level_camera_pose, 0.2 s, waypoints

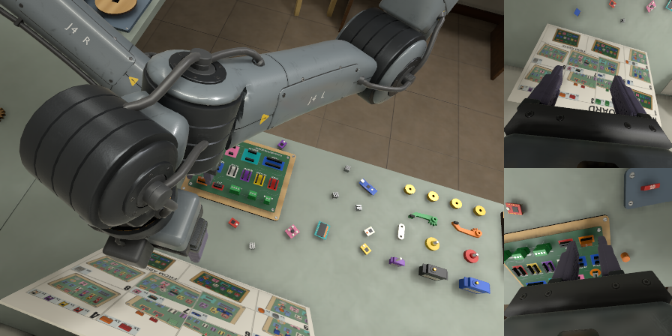R -65 650 304, 0 100 0, -96 0 29, 33. L -77 389 95, 0 100 0, 97 0 -26, 77. Base. Camera 703, 7 89 45, 100 -8 0
R484663326500600500404500529033 L481597274500600500597500474077 B500500500

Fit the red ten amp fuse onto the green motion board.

R476660324500600500404500529033 L491604275500600500598500483037
